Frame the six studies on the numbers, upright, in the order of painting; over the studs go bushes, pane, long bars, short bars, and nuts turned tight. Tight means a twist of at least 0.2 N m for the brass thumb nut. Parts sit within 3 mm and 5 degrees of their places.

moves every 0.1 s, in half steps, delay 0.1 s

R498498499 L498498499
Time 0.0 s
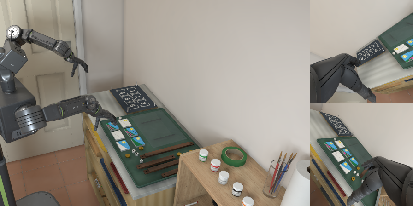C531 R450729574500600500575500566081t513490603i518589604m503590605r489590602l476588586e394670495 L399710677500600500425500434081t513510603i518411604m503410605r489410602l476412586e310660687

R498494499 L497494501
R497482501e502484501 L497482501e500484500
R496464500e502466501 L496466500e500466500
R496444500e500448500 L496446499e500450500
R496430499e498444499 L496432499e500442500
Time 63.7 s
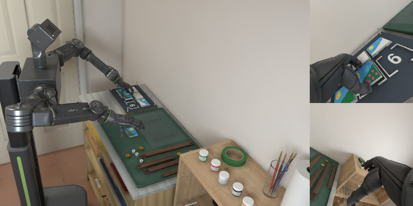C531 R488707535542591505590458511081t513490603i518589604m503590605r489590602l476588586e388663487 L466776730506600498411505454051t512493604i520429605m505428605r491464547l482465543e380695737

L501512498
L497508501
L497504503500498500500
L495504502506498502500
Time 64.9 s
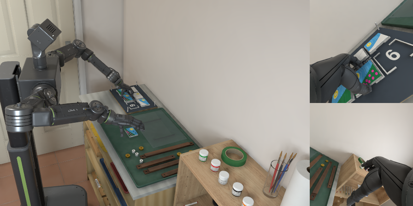C531 R488707535542591505590458511081t513490603i518589604m503590605r489590602l476588586e388663487 L466780730500600500411500454051t512492604i520428605m505428605r491464547l482465543e383695736

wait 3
Lt501494500i500503500m500503500
Lt500499500i500500501m500501500
Lt500501500i500499500m500499500
Lt500502500i500499500m500498500
Lt500502500i500498500m500498500
Lt500503500i500497500m500497500
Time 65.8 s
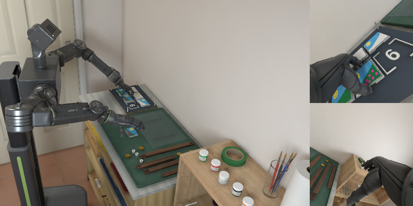C531 R488707535542591505590458511081t513490603i518589604m503590605r489590602l476588586e388663487 L466780730499600499412499453056t512495604i520426606m505426605r491464547l482465543e384695736

Lm500497500
Li500499500m500497500
L498494499m500497500
L498486499
L499464491m500499500r500500501l500501501
L502436477m500502500r500502503l500500502
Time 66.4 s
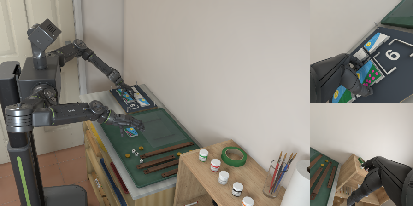C531 R488707535542591505590458511081t513490603i518589604m503590605r489590602l476588586e388663487 L466779730499600499412499453061t512497604i520424606m505422605r491464547l482465543e383695736

L506420446r500501505l500501503e497470503
L512422408r500501503l501502505e516470498
L517440372r500500502e546478486
L521464345r500500502l500500502e573488477
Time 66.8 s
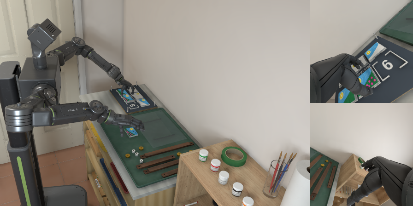C531 R488707535542591505590458511081t513490603i518589604m503590605r489590602l476588586e388663487 L468766719499600499412499453060t512497604i520424606m505424605r491466552l482467548e384690736

L521482333500502500500l500500501e593496463
L522494326r500500502l500500502e603502450
L522498326l500500501e614504437
L522498326r500500502l501500501e617508425
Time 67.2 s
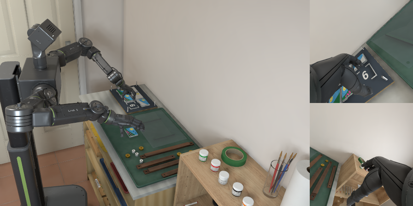C531 R488707535542591505590458511081t513490603i518589604m503590605r489590602l476588586e388663487 L472764692499600500411499454060t512497604i520424606m505424605r491466554l482467549e400690729

L522498326e618510410
L521500324e622496395
L521500324e620474372
L520500326501502498500e614458353
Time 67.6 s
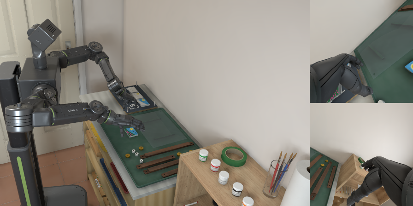C531 R488707535542591505590458511081t513490603i518589604m503590605r489590602l476588586e388663487 L476765665499600500411499454060t512497604i520424606m505424605r491466555l482467550e419690713

L520508336e597466349
L517528350e579492355
L513544383e555518378
L507550421
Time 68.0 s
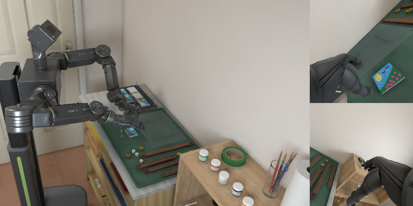C531 R488707534542591505590458511081t513490603i518589604m503590605r489590602l476588586e388663487 L480768640500600501411500454060t512497604i520424606m505424605r491466555l482467550e433687691

L503544458
L500526483
hold
hold
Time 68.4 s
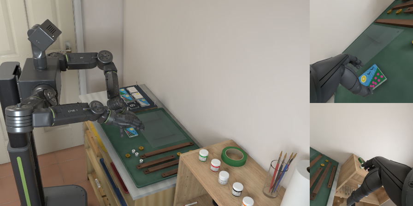C531 R488707535542591505590458511081t513490603i518589604m503590605r489590602l476588586e388663487 L480773635500600500411500455060t512497604i520424606m505424605r491466555l482467550e435691685

hold
hold
L497508501
L497516501
L497530501
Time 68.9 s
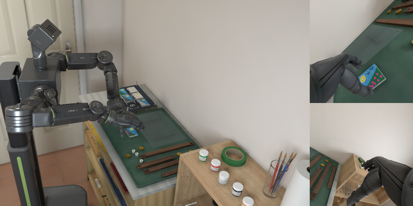C531 R488707535542591505590458511081t513490603i518589604m503590605r489590602l476588586e388663487 L480774634500600500411500455060t512497604i520424606m505424605r491466555l482467550e435691685

L497538501
L499540502
L497534501
L497522501
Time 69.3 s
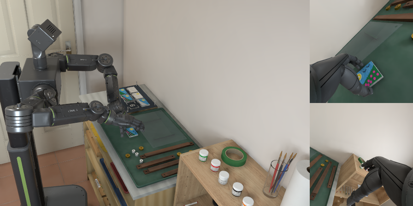C531 R488707535542591505590458511081t513490603i518589604m503590605r489590602l476588586e388663487 L480780634500600500411500455060t512497604i520424606m505424605r491466555l482467550e435696683

L497510501
hold
hold
Lt500497500m500503500
Lt500495500i499503499m500505500
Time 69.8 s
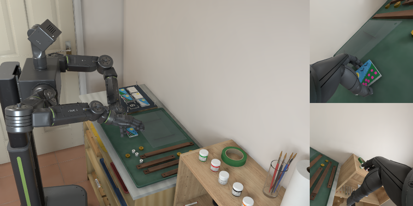C531 R488707535542591505590458511081t513490603i518589604m503590605r489590602l476588586e388663487 L480782634500600500411500455060t512497604i520424606m505424605r491466555l482467550e435697683

Lt500495500m500505500
Lt500495500i500504500m500505500
Lt500500501i500506500m500500501
Lm500499500
Lt500496500i500501500m500502500
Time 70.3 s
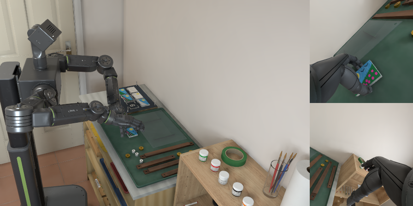C531 R488707535542591505590458511081t513490603i518589604m503590605r489590602l476588586e388663487 L480782634500600500411500455054t512495605i520429605m505428605r491466555l482467550e435697683

Lt501489499i500501500m500504499r500500499l500500499
Lt501484498i500503500m500506499r500500497l500500498
Lt501486499i499506500m500506499
L497498501i499507500m500507499l501500498
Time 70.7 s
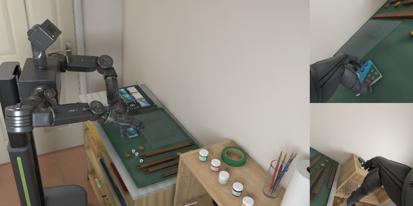C531 R488707535542591505590458511081t513490603i518589604m503590605r489590602l476588586e388663487 L480782634500600500411500455052t513492604i520428605m505428605r491466553l482467549e435697683

L497492501r500500498l501500498
L497480501r500500498
L497456507r500500498l500500498e498466510
L497436520
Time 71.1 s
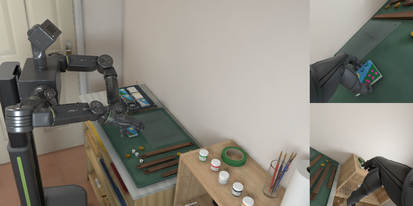C531 R488707535542591505590458511081t513490603i518589604m503590605r489590602l476588586e388663487 L480779634500600500411500455052t513493604i520428605m505428605r491466551l482467546e435695684

L496432554r500500498l500500498
L494440594499500497500
L493446635e449448611
L491448662498500495500t500487499r500499498l500499499e430450625
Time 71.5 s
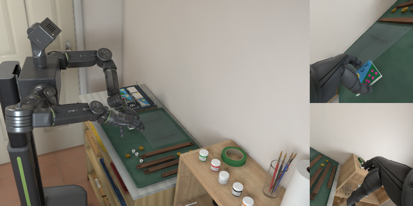C531 R488707535542591505590458511081t513490603i518589604m503590605r489590602l476588586e388663487 L480770646501600500411501455052t513493604i520428605m505428605r492466549l482467544e431687695

L490460676e413466632
L490472683498498495500e394498637
L489486684e385524627
L491494685500498496500
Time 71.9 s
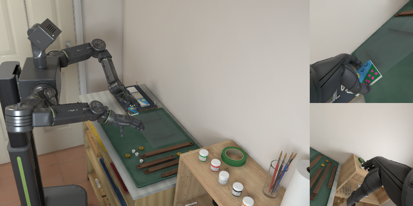C531 R488707535542591505590458511081t513490603i518589604m503590605r489590602l476588586e388663487 L479764674503600498411502454051t512493604i520428605m505428605r492465548l482466544e415684717

L490502683500500496500
L488512675500500496500e392528574
L491536646500500496500
L492558610
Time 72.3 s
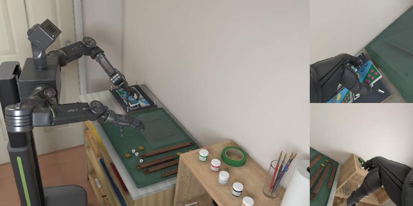C531 R488707535542591505590458511081t513490603i518589604m503590605r489590602l476588586e388663487 L478766701505600498411504454051t512493604i520428605m505428605r492465548l482466544e398689730

L494562566
L496554533
L498534512
hold
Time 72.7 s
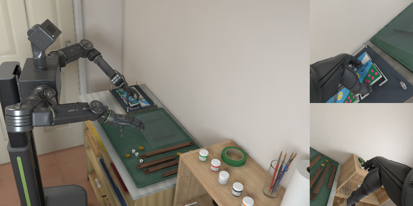C531 R488707535542591505590458511081t513490603i518589604m503590605r489590602l476588586e388663487 L477775710506600498411504454051t512493604i520428605m505428605r492465548l482466544e396693731

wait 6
L498498499
hold
hold
L499504497498500499500
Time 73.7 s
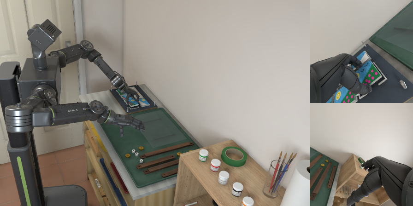C531 R488707535542591505590458511081t513490603i518589604m503590605r489590602l476588586e388663487 L477776710506600498411504454051t512493604i520428605m505428605r492465548l482466544e396694731

L499510497
L499514497
L500514500
L497510503
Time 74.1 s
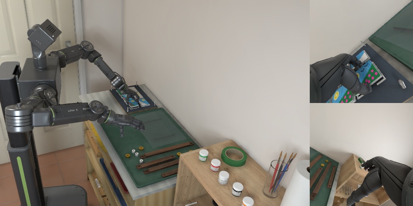C531 R488707535542591505590458511081t513490603i518589604m503590605r489590602l476588586e388663487 L477778709506600497411504454051t512493604i520428605m505428605r492465548l482466544e397695730

L496506505
L494504504504500500500
L496502500511500500500
L496502499
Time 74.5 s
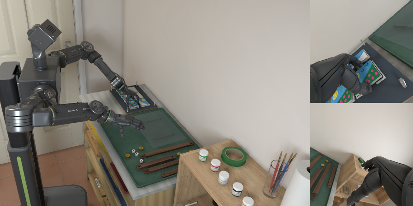C531 R488707535542591505590458511081t513490603i518589604m503590605r489590602l476588586e388663487 L477779710506600498411505454051t513493604i520428605m506428605r492465548l482466544e396695730

L495502496507500503500
L496502499499500508500
L498504499495500513500
Le519488490
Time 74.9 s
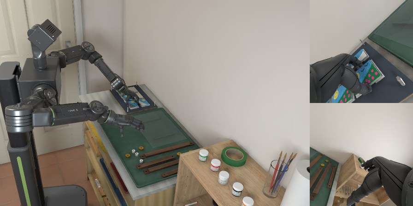C531 R488707535542591505590458511081t513490603i518589604m503590605r489590602l476588586e388663487 L477779709503600501411503455051t513492604i520428605m506428605r492465548l482466544e398695729

L500502500497500507500
hold
hold
hold
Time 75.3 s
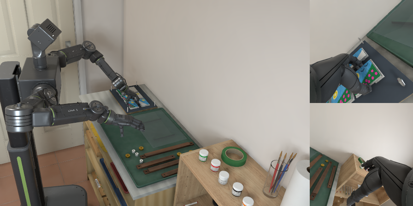C531 R488707535542591505590458511081t513490603i518589604m503590605r489590602l476588586e388663487 L477780709500600499411499455051t512492604i520428605m505428605r492465548l482466544e400694729

hold
Lt501494500i500503500m500503500r500499500
Lt500499500i500499500m500500501r500500499
Lt500501500m500499500r500501500
Lt500501500i500498500m500498500r500501500
Lt500502500i500498500m500498500
Lt500503500i500497500m500497500
Li500498500m500496500
hold
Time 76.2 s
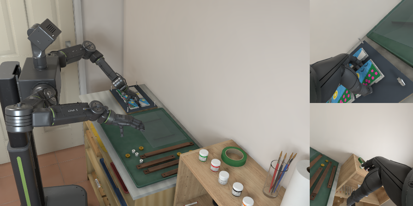C531 R488707535542591505590458511081t513490603i518589604m503590605r489590602l476588586e388663487 L477780709500600500411499455058t512496604i520425605m505426605r492466548l482466544e400694729

L498492499m500497500
L498482499
L498458499m500499500r500500501l500500501
L497428501m500501500r500500503l500500502
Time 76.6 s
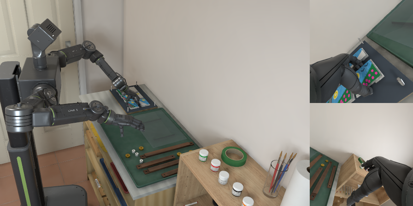C531 R488707535542591505590458511081t513490603i518589604m503590605r489590602l476588586e388663487 L477778709500600499411499454061t512497604i520424605m505423605r492466548l482466544e399693729

L497416501r500500506l500501503
L497424501l501502503
L498448499m500501500l501502503
L498472499r500500502
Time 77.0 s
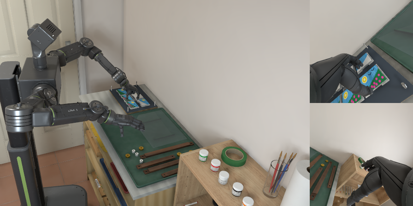C531 R488707535542591505590458511081t513490603i518589604m503590605r489590602l476588586e388663487 L477767710500600499411500454061t512497604i520424605m505423605r492466553l482467547e396688731

L498488499r500500502
Ll500500501
hold
hold
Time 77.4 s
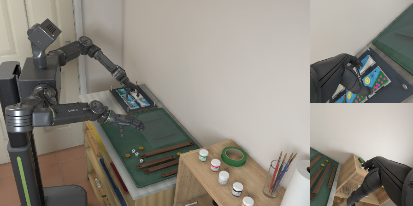C531 R488707535542591505590458511081t513490603i518589604m503590605r489590602l476588586e388663487 L477764709500600499411499455060t512497604i520424605m505424605r492466555l482468549e395687731

L499498491t500494500i500505500m500506500l500499501
L500498478500502500500t500489500i500511500m500511500
L503498443500506500500t500488500i500512500m500512500e530496484
L506498406500508500500t500489500i500511500m500511500e549496472
L510498369500512500500t500497500i500501500m500501500e567496459
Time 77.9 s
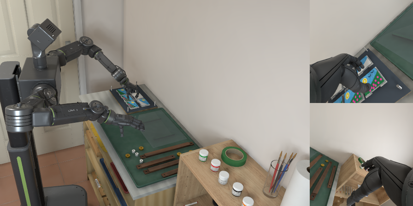C531 R488707535542591505590458511081t513490603i518589604m503590605r489590602l476588586e388663487 L478764703500600499410499456036t512485605i520437605m505437605r492466555l482467550e399687729

L510500345500512500500t501493499i500503499m500503499r500500498l500500499e580500447
L511500333500514500500t500499500i500502500m500502500r499500500l500500501e590504432
L511498326498514499500t500499500i500502500m500502500r500500501l501500500e591506424
L511498326498516499500t500495499i500504500m500504500r500500499l500500499e591512415
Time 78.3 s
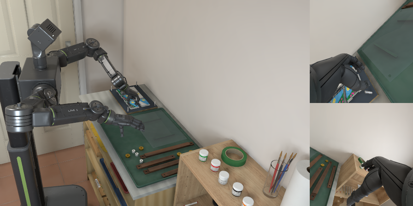C531 R488707535542591505590458511081t513490603i518589604m503590605r489590602l476588586e388663487 L480764681499600500408499462030t513481604i520439605m505439605r491466555l482467550e408687723

L510498328500516500500t500499500i500501500m500500501r500500501l501500500e588510405
L510498328500516500500t500495500i500502500m500502500r500500499l500500499e586512394
L512500329500514500500t500502500i500499500m500499500r500500501l500500501e580514385
L511500326498514499500t500502500e573514376
